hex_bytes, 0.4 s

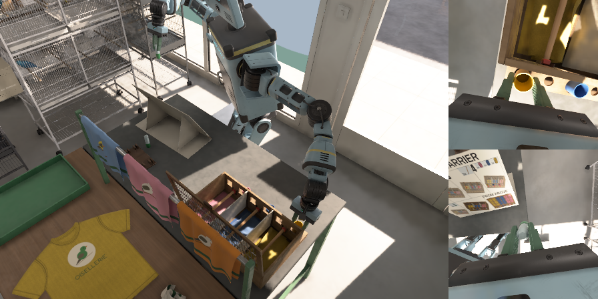R -369 878 1637, -16 96 -21, -79 0 62, 21. L 310 1167 699, -16 98 -15, -73 -2 68, 37. Base. Camera 1242, 0 72 70, 100 0 0

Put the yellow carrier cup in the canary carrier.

800800800800800800D917F07F9846800800800B1A800800800
